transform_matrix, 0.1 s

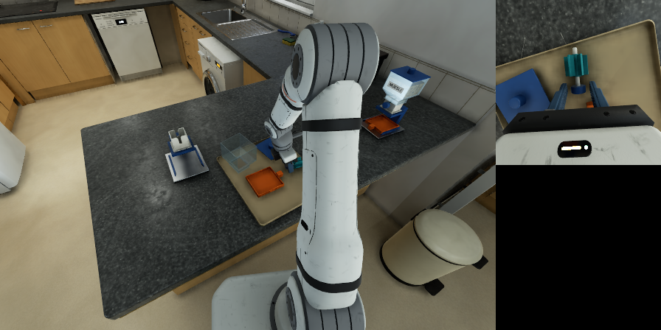R 548 -74 937, 7 -28 -96, -97 -23 -1, 43. Camera 2 141 1568, 66 -7 -74, -11 -99 0
matrix: 0.214 -0.974 0.072 0.548 -0.933 -0.226 -0.282 -0.074 0.291 -0.007 -0.957 0.937; gripper: 0.043

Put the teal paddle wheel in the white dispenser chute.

matrix: 0.214 -0.974 0.073 0.548 -0.933 -0.226 -0.282 -0.074 0.291 -0.008 -0.957 0.938; gripper: 0.003
